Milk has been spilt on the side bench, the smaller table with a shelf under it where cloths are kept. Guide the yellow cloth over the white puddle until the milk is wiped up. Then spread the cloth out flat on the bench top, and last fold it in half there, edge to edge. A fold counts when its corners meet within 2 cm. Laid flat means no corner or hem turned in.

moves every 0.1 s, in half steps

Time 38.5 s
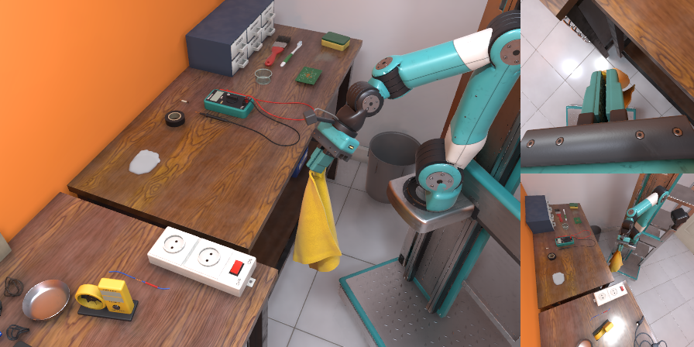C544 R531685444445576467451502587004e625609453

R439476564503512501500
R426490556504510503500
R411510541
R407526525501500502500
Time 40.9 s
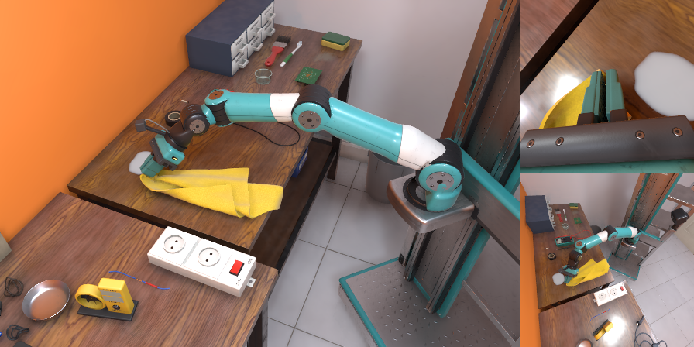C544 R424712467430564469459500591004e533666475

hold
R500500500
hold
hold
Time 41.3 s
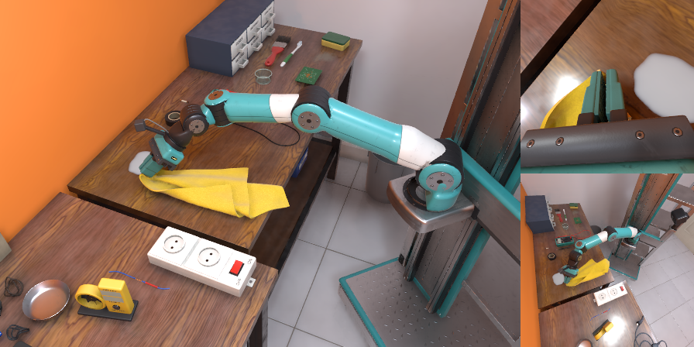C544 R423711467430564469459500591004e533666475

hold
R503498501
R515486499
R530472497501500497500
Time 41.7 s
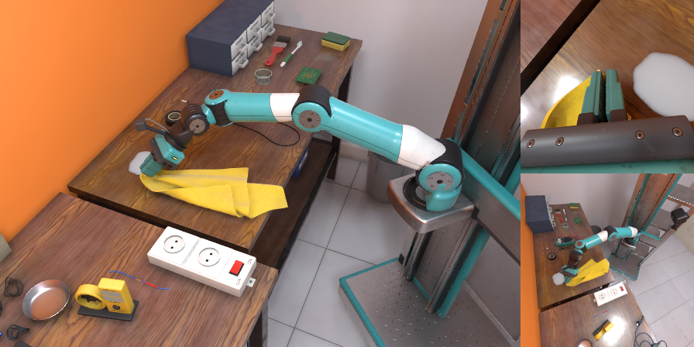C544 R425711467430564469459500591004e534664475

R552462495502500495500
R569464493503500494500
R583474489503500494500
R591488487503500494500
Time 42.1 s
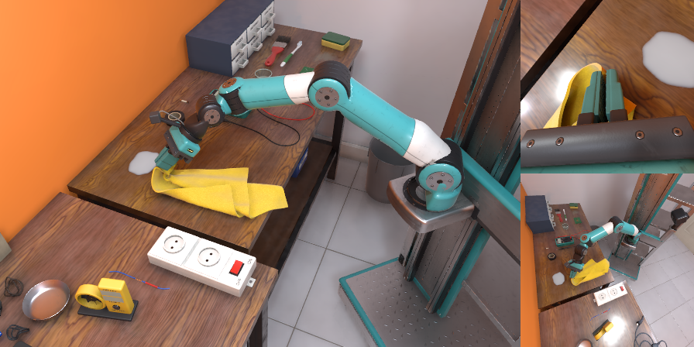C544 R438704465432567470459500591004e543646472

R594498488502500495500
R595500487502500495500
R594502488
R590504490502500495500
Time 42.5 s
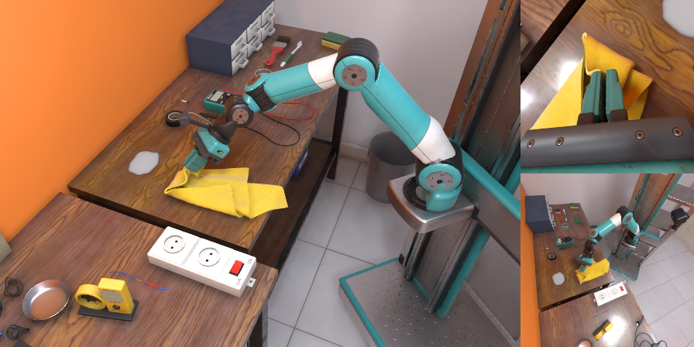C544 R457704463434569471459500591004e556631470

R582514492
R570524492501502497500
R555534493
R548538492
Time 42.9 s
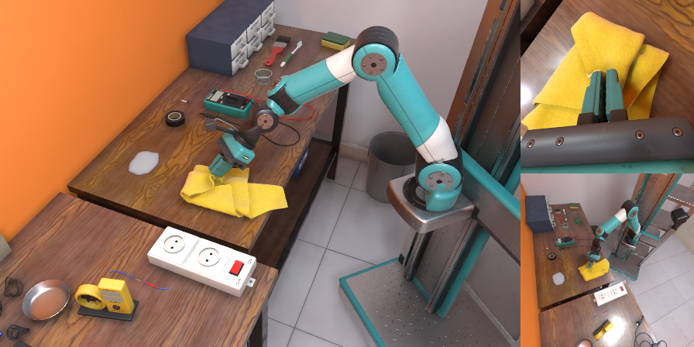C544 R472708461435570472460500592004e564625468

R536534494
R525524496
R513512500
hold
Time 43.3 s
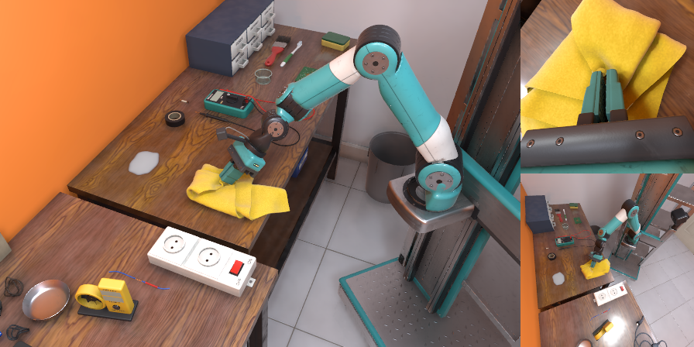C544 R478713460434570472460500592004e565624469

R500504500501502497500
R500504500
hold
hold
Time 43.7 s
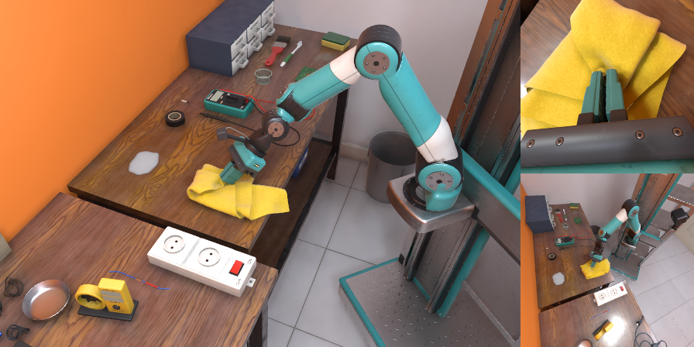C544 R478713460435570472461500592004e565624468

hold
R496504502
R482502509500502500500
R465502519498504501500
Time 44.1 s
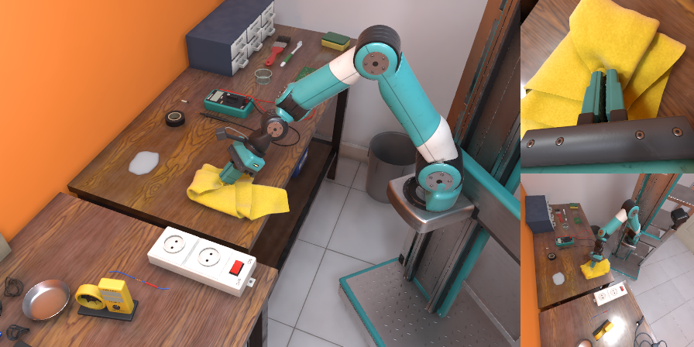C544 R477713461435570472461500592004e564625469

R446504527499508503500
R436504532499510503500
R434504533501508502500
R431504537501508502500
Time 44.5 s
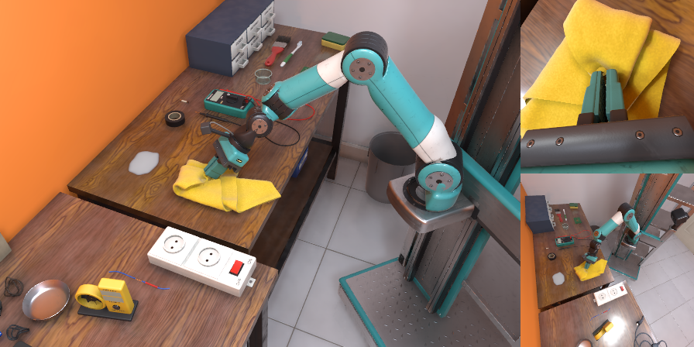C544 R467713466433569475465500594004e558630471

R431504537498510501500
R433504536498510501500
R432504534499510503500
R434504533499510503500
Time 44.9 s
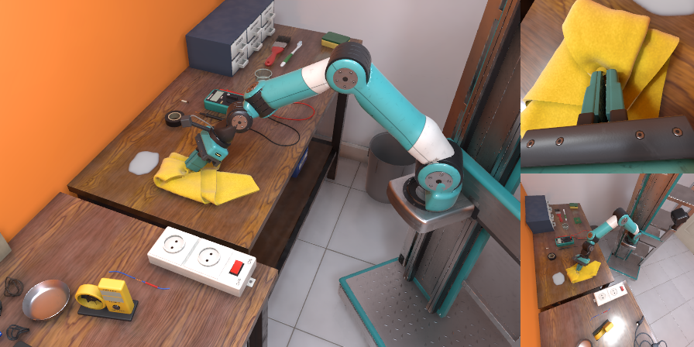C544 R453713473431569478470500595004e550638474

R439504530500508504500
R444504530500506504500
R447504528498506505500
R449502528498506508500
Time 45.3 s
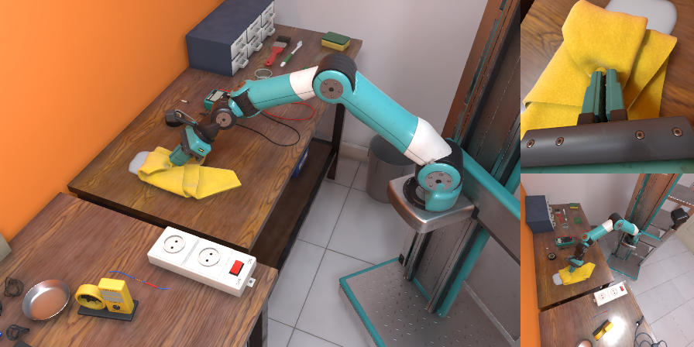C544 R440713480428566481475500597004e544646476

R450502525499506507500
R449502528499506507500
R449502528498506505500
R449502528497506506500
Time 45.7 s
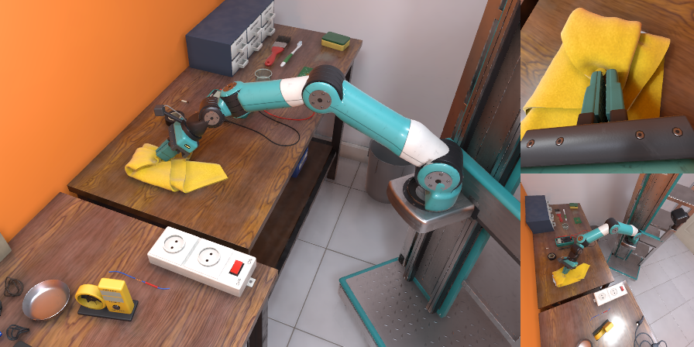C544 R431712484424563483478500597004e539656479

R448502526499506507500
R451502527500504509500
R458500523502502508500
R470500516505500504500
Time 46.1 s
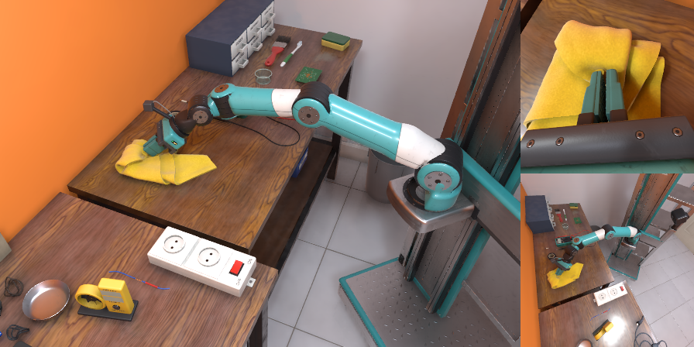C544 R421712490421559484480499598004e534669482

R482502509504500503500
R493502504
hold
hold
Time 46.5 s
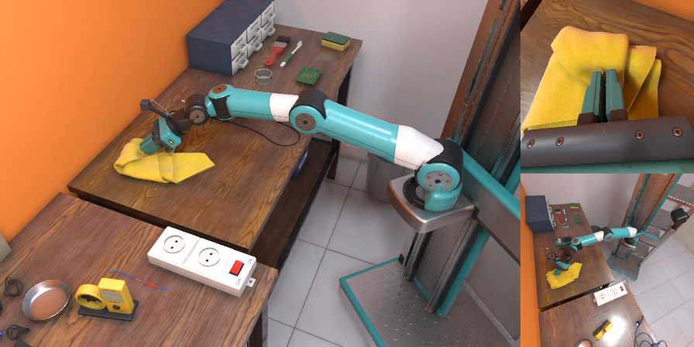C544 R418712491420558485480497598004e533673482

R501502511500502500500
R507504526500506500500
R508506523
R502504499500502500500
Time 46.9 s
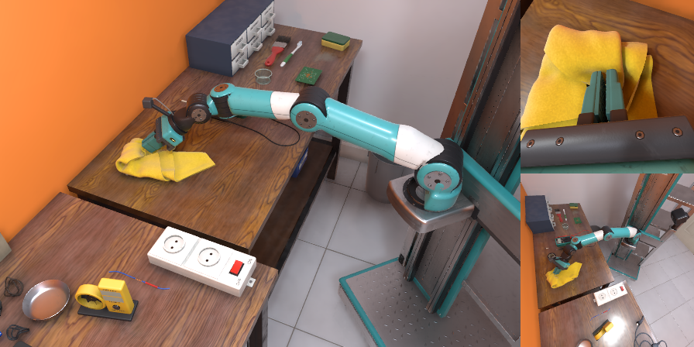C544 R419713494420558487482497598004e534672483

R496504475500498500500
R494504460500494500500
R492506452500492500500
R491506450499492498500
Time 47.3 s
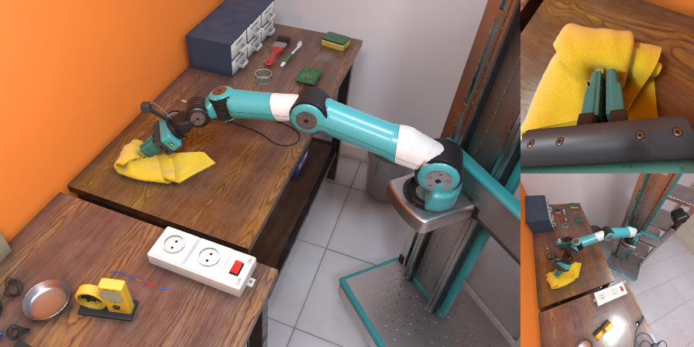C544 R419713488420558484479497598004e533672481

R496506468499496498500
R505508502499502498500
R520508516498504496500
R538508511498504492500
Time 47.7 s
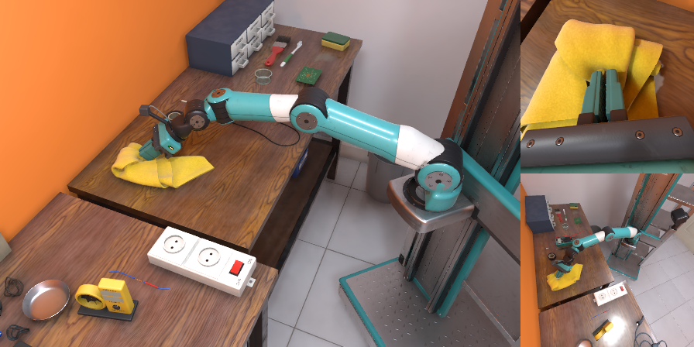C544 R419713486420558484479498598004e533670480

R553508492499502489500
R564508472499498489500
R568506461501496490500
R571506455501494490500
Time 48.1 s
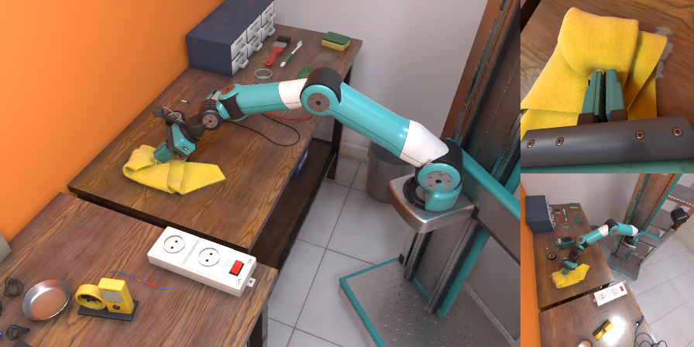C544 R431713483423562483478499598004e540654478

R569506456501494490500
R569504456501494490500
R569504456501492490500
R569504456500492491500
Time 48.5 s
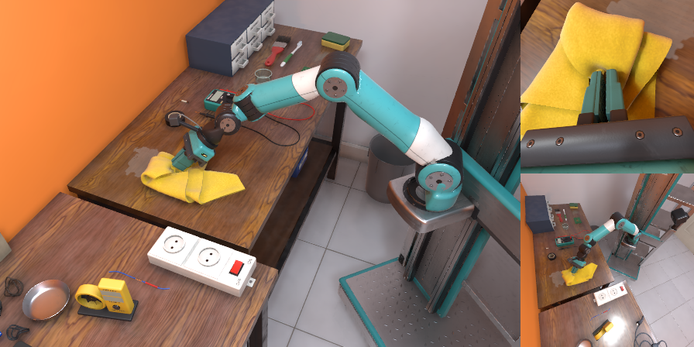C544 R443713475427566482475499597004e547641473

R568502457501494493500
R568502457501494493500
R568502457502494495500
R569500459500494496500
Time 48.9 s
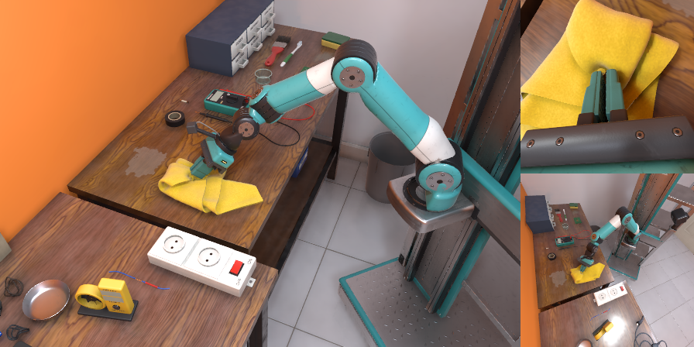C544 R459713466430569479471499596004e555632469

R569500456500494496500
R569500456502494495500
R566500458502494495500
R565498460500494496500
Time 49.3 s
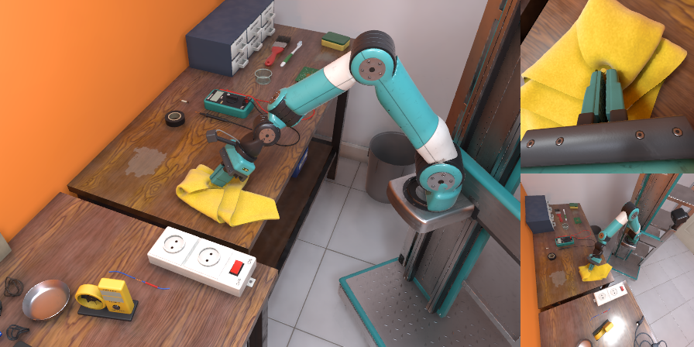C544 R473713458433571477467499595004e563625465

R554498466501494497500
R541500475
R524502485499496498500
R510500493499498498500
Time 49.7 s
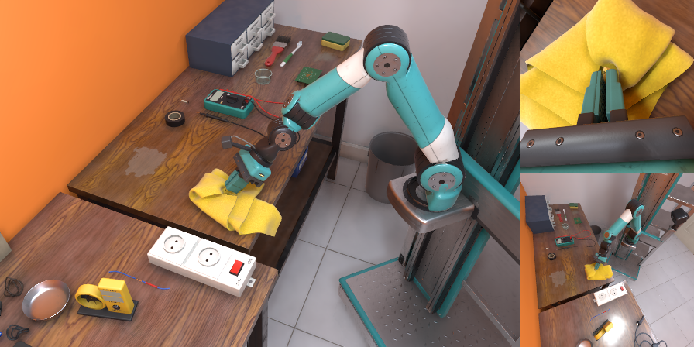C544 R481713453434571476465499594004e568621463

hold
hold
hold
hold
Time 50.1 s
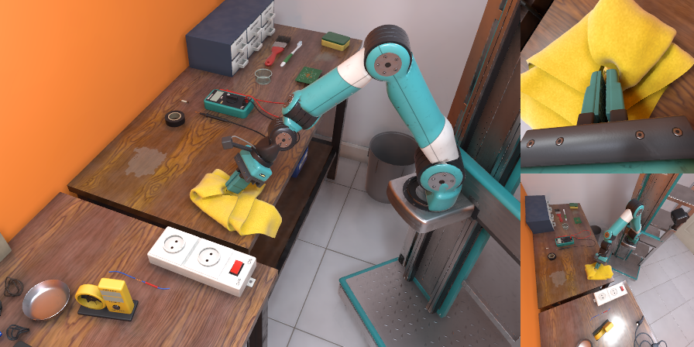C544 R482713452435572475465500594004e568621463

R489486501500498500500
R474470503
R456458503498494501500
R443456504499492503500
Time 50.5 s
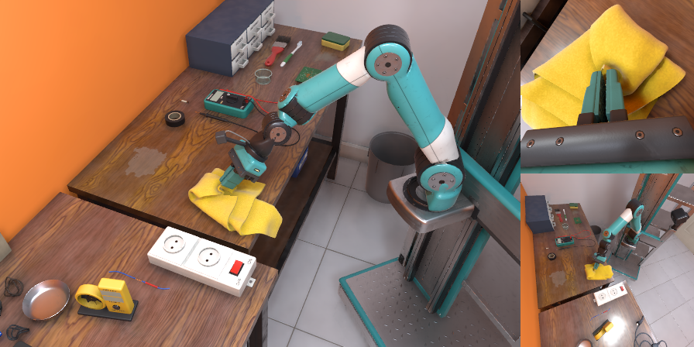C544 R477708452435572474463500593004e568622463

R433460507499490503500
R426466506499490503500
R424478507498488501500
R420486507499488503500
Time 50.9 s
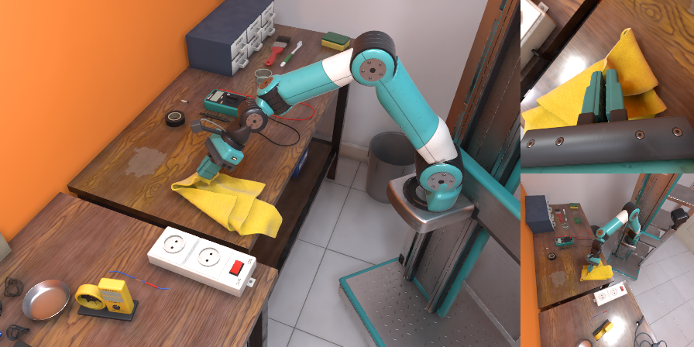C544 R465701453436571470457500590004e560627465

R420496507499488503500
R420504504499490503500
R419514505499490503500
R421520506499488503500
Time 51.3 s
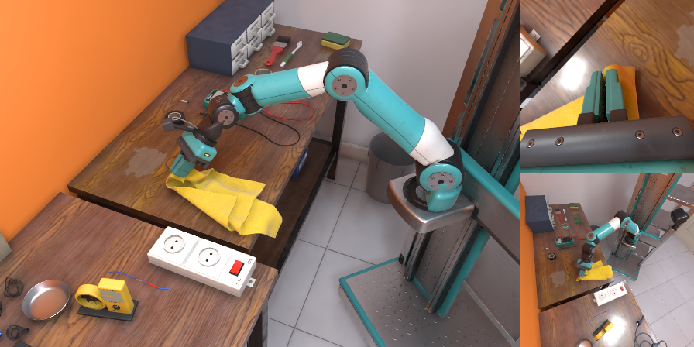C544 R446701455438570464450500586004e547640469

R426530506499488503500
R432536505499490503500
R439544505498492501500
R453542505498494501500
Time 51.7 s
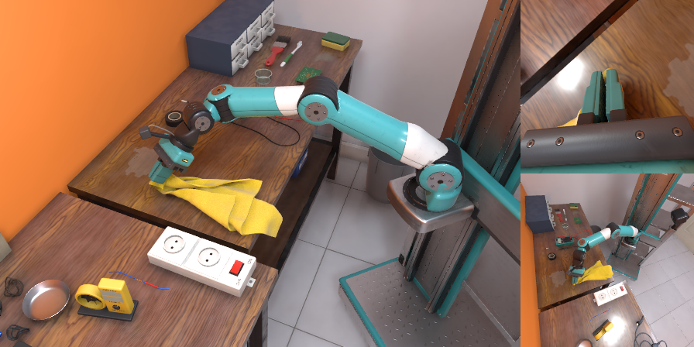C544 R432709456441569459443500582004e535661472

R465536503499496503500
R478522501499496503500
R489510501
hold
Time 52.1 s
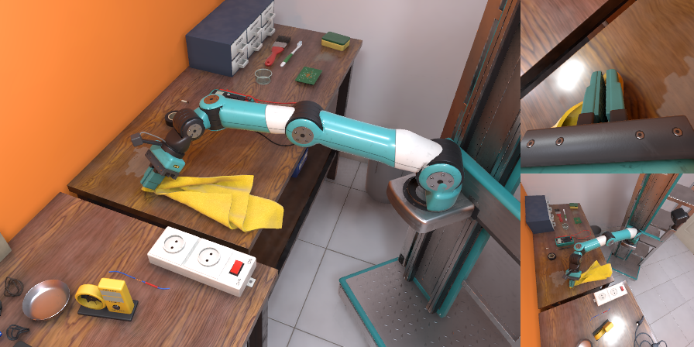C544 R426714456441569457441500581004e530678474

hold
hold
hold
R500500500500500500540
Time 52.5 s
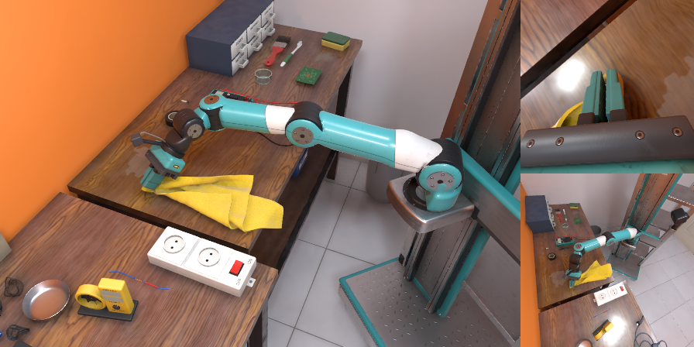C544 R426714456441569457441500581004e530678474

R498498501500500500540
R499496503500500500526
R501494502
R502486499
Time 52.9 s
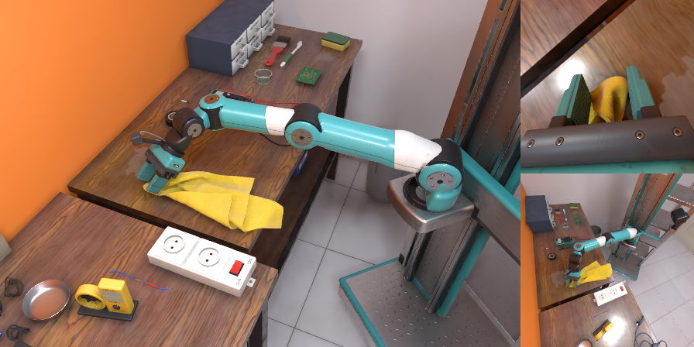C544 R426713457441569457441500581045e529679475

R502478499501500502504
R502462504506496506500
R507446508509492509504
R512428514508494507500
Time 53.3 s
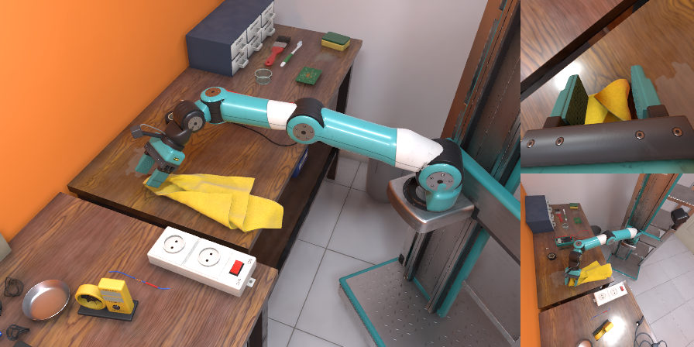C544 R427707457440568458439496579053e531674475

R520406516507498505504
R526398518505502504500
R532394517505502504503
R538398516505502504500
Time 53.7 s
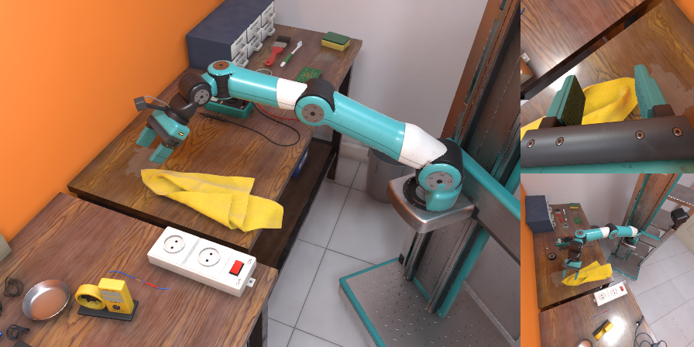C544 R432686461438568461440490579060e536660476

R543396513505502504504
R549396510505502504500
R550406509505502504504
R556406506505502504500
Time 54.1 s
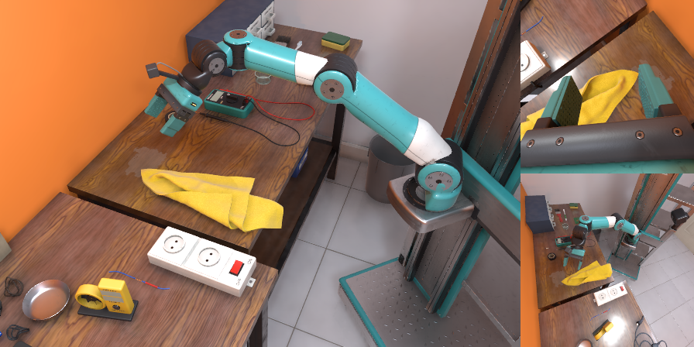C544 R441665463435567464441485580068e547642475

R560408506505502504504
R565412503505502504500
R571412501505502504503
R574420499505502504500
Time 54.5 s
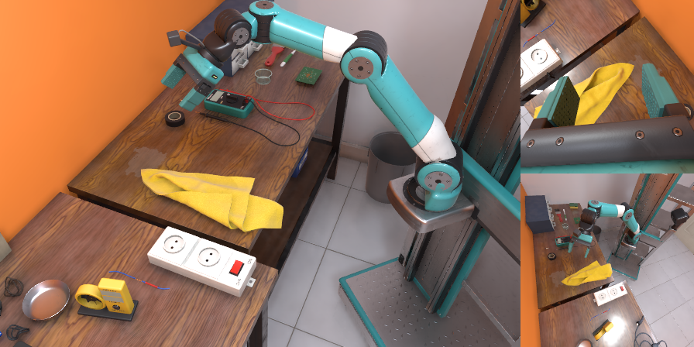C544 R455647464432565467443481580075e561628472

R578422497505502504504
R583426494506502503500
R585432493506502503504
R590436490505502504500
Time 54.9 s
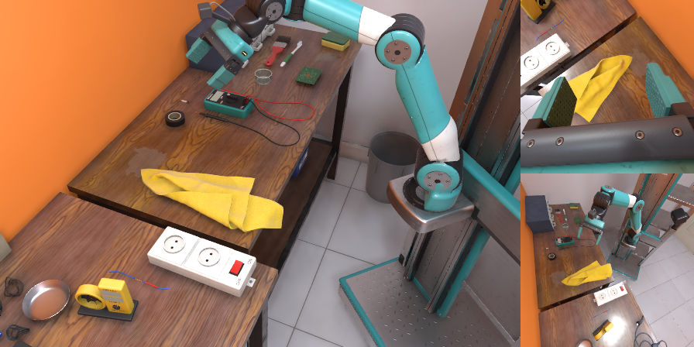C544 R472631463429564471445476580083e578617468

R592442489505504504504
R594448485506504503500
R595454483506502503504
R591462483504502503500
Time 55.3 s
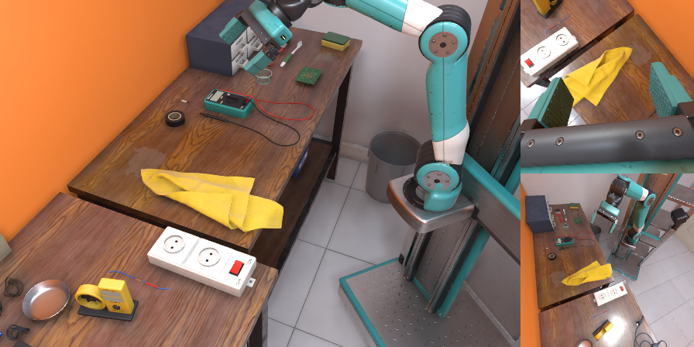C544 R491620461426563475448471580091e598610461

R586468483504502503503
R565480486504502503500
R546486489
R520496496502500499500
